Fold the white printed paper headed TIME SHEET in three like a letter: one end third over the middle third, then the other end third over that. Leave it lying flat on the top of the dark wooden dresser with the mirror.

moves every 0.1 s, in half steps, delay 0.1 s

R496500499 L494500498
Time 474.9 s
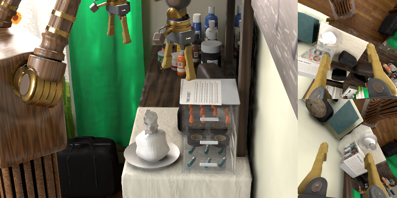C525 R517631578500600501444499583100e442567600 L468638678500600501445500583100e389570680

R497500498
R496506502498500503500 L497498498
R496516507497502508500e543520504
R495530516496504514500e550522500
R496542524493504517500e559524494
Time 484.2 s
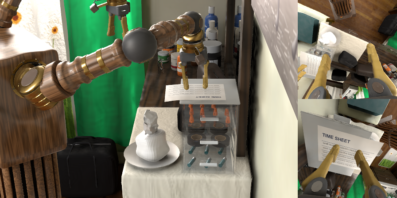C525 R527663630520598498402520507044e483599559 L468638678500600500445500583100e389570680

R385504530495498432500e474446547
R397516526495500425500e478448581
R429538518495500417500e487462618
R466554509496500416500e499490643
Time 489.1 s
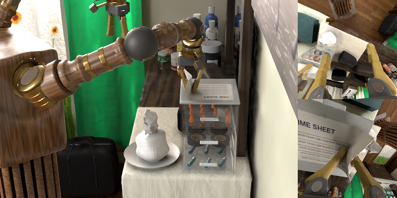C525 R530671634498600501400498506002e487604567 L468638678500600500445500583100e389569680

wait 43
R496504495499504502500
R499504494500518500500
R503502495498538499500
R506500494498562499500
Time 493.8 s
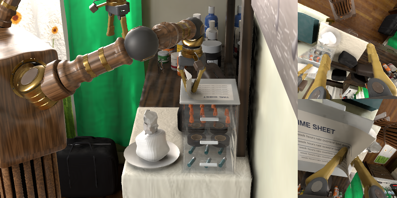C525 R530671634498600501401498511002e487604567 L468638678500600500445500583100e389569680

R511498495498584499500e506510549
R513498494499600497500e506510549
R516496494498608496500e505510554
R518494495498610496500e506510557
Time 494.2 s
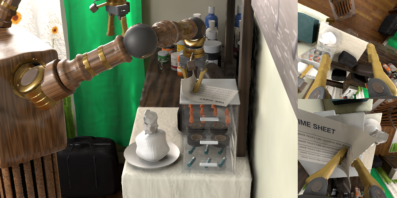C525 R532671634499600501417499555002e486602569 L468638678500600500445500583100e389570680

R518494495499612497500
R520496494501612498500
R520498494503612499500
R521498497516606501500
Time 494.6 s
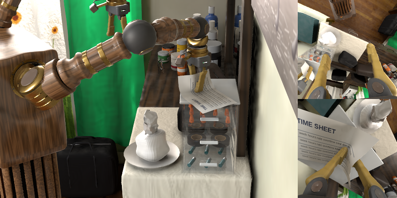C525 R537670633500600500475500597001e485600572 L468638678500600500445500583100e389570680

R522496500534598499500
R522496503555582493500e510524449
R519494503570562488500e507534416
R512496503581538482500e506554389
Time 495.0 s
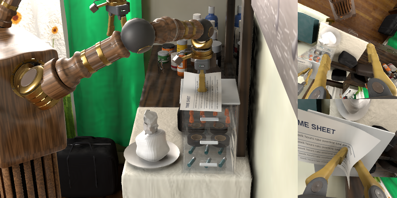C525 R541670634506598520520480596001e484600562 L468638678500600500445500583100e389570680

R504494501588518476500
R498494499590506473500
R493496496586500471500
R493496496577498474500
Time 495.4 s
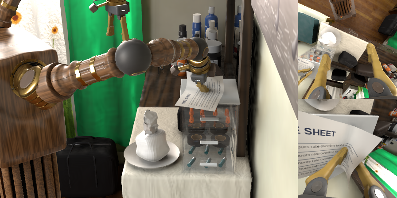C525 R542669636523571567523429567001e481613537 L468638678500600500445500583100e389570680

R493496493566498476500
R494498494550500483500
R496498492533500486500
R496500492518500490500
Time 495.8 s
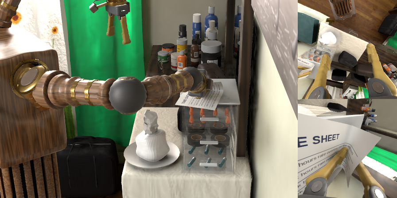C525 R542668635529542586514409540001e478629526 L468638678500600500445500583100e389570680

R494500494505500496500
R493502496485500505500
R493504500463498512500
R494508501439498520500e540400596
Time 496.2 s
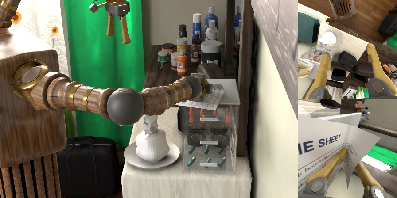C525 R542668635529545585515411542001e478627526 L468638678500600500445500583100e389570680

R497510498421502525500
R499510494411510530500
R499510490408520535500
R498510489415542538500
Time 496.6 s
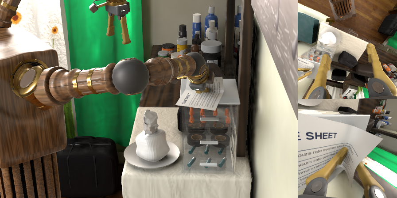C525 R542669636522576561527436572001e482607544 L468638678500600500445500583100e389570680

R498508489429566539500
R498506489447596537500e509460686
R498504489462616532500e508488666
R495502489476626525500e508504641
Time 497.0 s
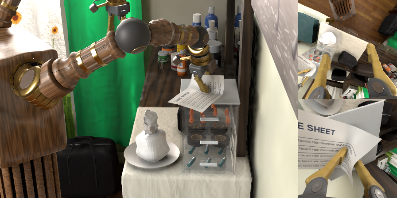C525 R543670634516597520567474570001e481594568 L468638678500600500445500583100e389570680

R495502489485624519500e506514619
R494502491493608510500e507520595
R496500492497584505500
R494500494499556502500
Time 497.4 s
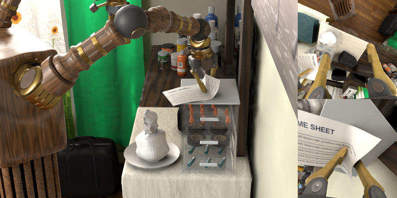C525 R543670633513599502598487513001e479591580 L468638678500600500445500583100e389570680

R494500494500534500500
hold
hold
hold
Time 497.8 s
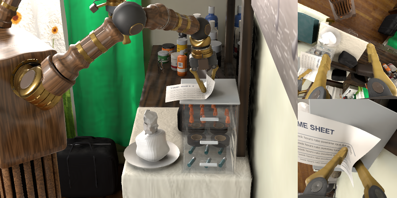C525 R543670633513599500599487493001e478591582 L468638678500600500445500583100e389570680

hold
R499496497498500499540
R505490496498500499540
R511490495500500500540
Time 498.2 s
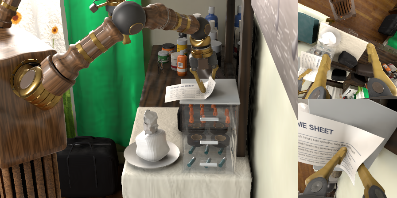C525 R544669633513599499599487492031e478591582 L468638678500600500445500583100e389570680

R511494495499498502535
R508494496
R501490496499498504500
R495486497
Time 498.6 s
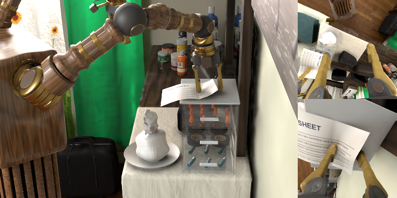C525 R546668633511599499599489493056e479592583 L468638678500600500445500583100e389570680

R491482496
hold
hold
hold
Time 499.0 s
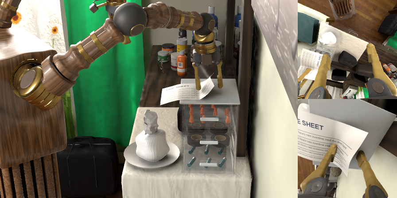C525 R545666633510599499599490493056e479592583 L468638678500600500445500583100e389570680

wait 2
R479502496499502504540
R464510496501502510540
R464520496501500510540
R472524496500500507533
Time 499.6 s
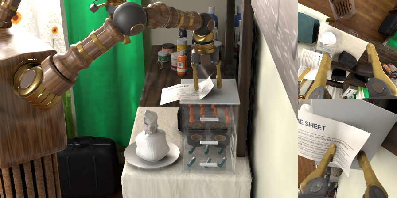C525 R542668633507600499599493493076e479591582 L468638678500600500445500583100e389570680

R483520496
hold
hold
hold
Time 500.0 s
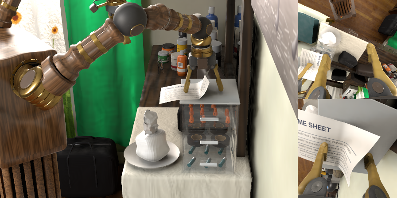C525 R540670633504600500600496493100e479592582 L468638678500600500445500583100e389570680

hold
hold
hold
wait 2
R496500495499500497472
